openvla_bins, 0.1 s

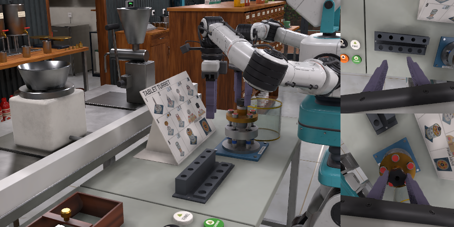R 277 -48 1564, 1 96 28, -49 -24 84, 47. L 128 -5 1270, 2 96 29, 20 -29 94, 54. Base. Camera 614, -2 -96 -29

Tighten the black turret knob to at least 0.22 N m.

128 128 128 128 145 133 75 128 128 128 128 128 128 107 128 128 128
